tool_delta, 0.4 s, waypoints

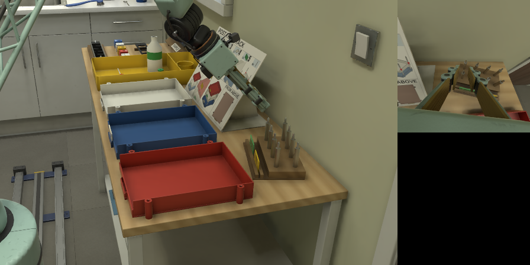R 197 505 1241, 69 72 9, 14 0 -99, 30. Base. Camera 668, 1 44 90, 100 -2 0

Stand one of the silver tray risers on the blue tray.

R485501531500499500500 B500500500
